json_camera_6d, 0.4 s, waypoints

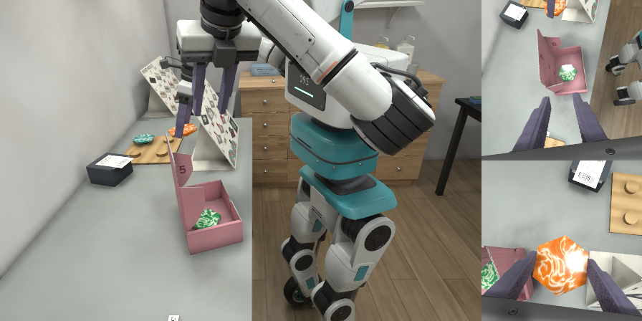R -192 -107 1038, -25 84 49, 7 -48 87, 86. L -61 -105 620, -18 62 76, 94 -12 32, 38. Base. Camera 625, -4 -88 -48
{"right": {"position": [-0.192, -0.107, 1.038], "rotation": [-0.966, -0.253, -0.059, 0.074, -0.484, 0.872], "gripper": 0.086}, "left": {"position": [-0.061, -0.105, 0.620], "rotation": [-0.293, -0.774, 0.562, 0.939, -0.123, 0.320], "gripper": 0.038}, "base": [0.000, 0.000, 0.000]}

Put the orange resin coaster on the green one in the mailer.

{"right": {"position": [-0.111, -0.072, 1.025], "rotation": [-0.960, -0.106, -0.259, -0.184, -0.460, 0.869], "gripper": 0.070}, "left": {"position": [-0.061, -0.105, 0.620], "rotation": [-0.293, -0.773, 0.562, 0.939, -0.123, 0.321], "gripper": 0.038}, "base": [0.000, 0.000, 0.000]}
